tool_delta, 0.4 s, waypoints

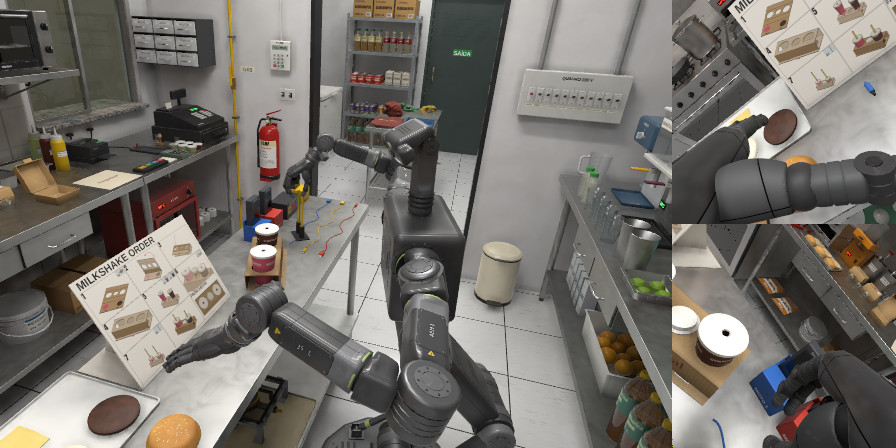R -122 617 1593, 0 100 0, -98 0 -18, 26, tips 15 26 124, 23 67 125, 6 67 125, -10 40 66, -22 39 60. L -205 657 682, 0 100 0, 96 0 -27, 96, tips 115 7 57, 26 -141 100, 5 -153 102, -17 -145 98, -38 -123 84. Base. Camera 1709, 2 42 91, 100 -4 0

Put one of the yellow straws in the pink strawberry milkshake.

R464474487500500513499t500499500i500500500m500499500r500500500l500500500 L500500500t500501500i500499499m500500500r500500500l500499500
